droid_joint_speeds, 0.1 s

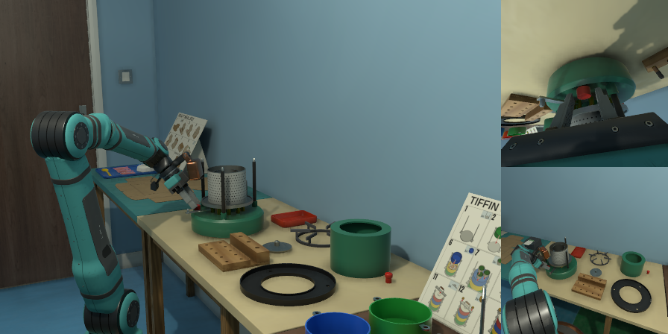R joints -30 -23 133 -40 70 96, 441 63 89, 38 -48 -79, 78 62 0, 40. Camera -800 -1504 614, 68 71 -20, 72 -70 -2

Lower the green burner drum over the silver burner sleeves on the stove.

[0.01, -0.06, -0.33, 0.08, 0.29, -0.27, 0.64]
